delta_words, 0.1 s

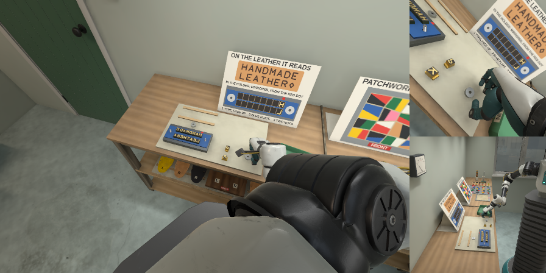R 205 701 392, 0 100 0, 3 0 100, 23, tips 16 20 106, 17 73 108, 6 44 74, -10 40 66, -21 39 60. Base. Head -38 55. Camera 739, 0 82 57, 100 0 0

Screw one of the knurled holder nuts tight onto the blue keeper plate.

R left 1 down 3 open 1t500500500i500499500m500500500r500500500l501500500 B500500500
